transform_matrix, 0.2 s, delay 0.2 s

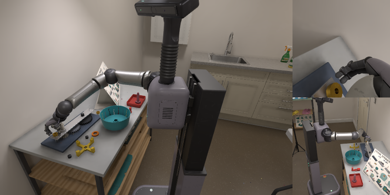R 633 -55 77, 0 0 -100, 99 -16 0, 42, tips 12 12 104, 20 66 106, 5 66 105, -8 34 55. Base. Camera 136 623 688, 0 -88 -47, -100 -1 3
matrix: 0.161 0.987 -0.001 0.633 0.987 -0.161 -0.003 -0.055 -0.003 0.000 -1.000 0.077; gripper: 0.042; thumb: 0.012 0.012 0.104; index: 0.020 0.066 0.106; middle: 0.005 0.066 0.105; ring: -0.008 0.034 0.055
base: 0.000 0.000 0.000

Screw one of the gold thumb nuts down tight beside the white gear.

matrix: 0.104 0.995 0.005 0.668 0.995 -0.104 0.001 -0.048 0.002 0.005 -1.000 0.077; gripper: 0.032; thumb: 0.012 0.011 0.104; middle: 0.006 0.066 0.105; ring: -0.008 0.034 0.056
